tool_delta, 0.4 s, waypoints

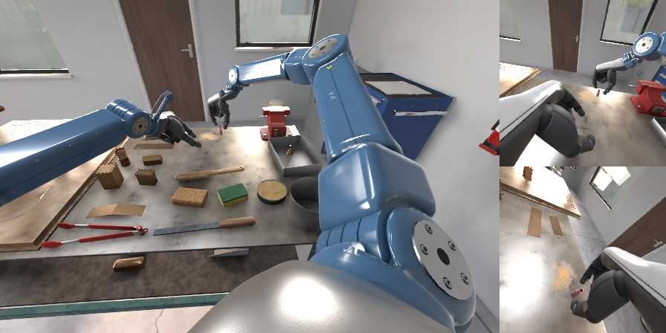R -152 470 964, 0 100 0, -81 0 59, 25, tips 22 34 176, 22 99 178, 9 61 104, -14 57 93, -30 55 84. L -214 398 685, 59 75 30, 45 0 -89, 31, tips 21 -30 177, 22 -103 178, 9 -61 105, -14 -57 94, -30 -56 85. Camera 538, 0 61 79, 100 0 0

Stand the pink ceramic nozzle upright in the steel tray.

R491510526499500500492t500507500i500495500m500500501r500500501l500500501 L500500500500500500499t500500500i500500500m500500500r500500500l500500499
